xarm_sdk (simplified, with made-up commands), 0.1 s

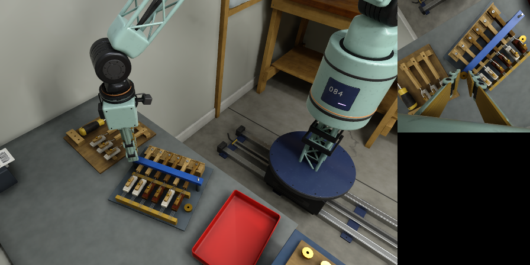R 909 -390 93, 1 0 -100, 59 80 0, 23. Base. Camera 1205 156 785, -53 -46 -72, -66 75 1
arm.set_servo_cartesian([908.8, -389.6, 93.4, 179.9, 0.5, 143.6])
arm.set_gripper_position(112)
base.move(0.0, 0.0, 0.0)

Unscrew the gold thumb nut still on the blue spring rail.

arm.set_servo_cartesian([908.8, -389.6, 94.5, 179.8, 0.1, 143.6])
arm.set_gripper_position(171)
